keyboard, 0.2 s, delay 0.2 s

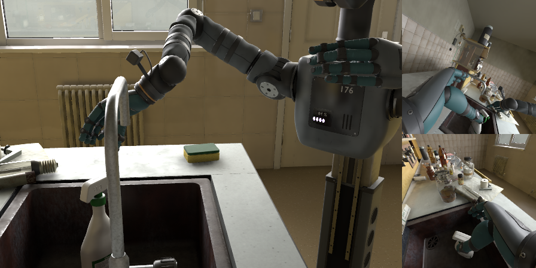R -219 316 859, -33 81 -49, -83 0 56, 84, tips 15 -3 125, 21 96 125, 4 96 125, -13 97 122, -28 96 106. L 212 116 697, -84 26 48, 55 39 74, 96, tips 15 12 123, 21 -106 124, 4 -106 125, -13 -107 122, -28 -104 102. Camera 1370, 0 33 94, 100 -1 0

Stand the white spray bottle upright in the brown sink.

R> r5 w1
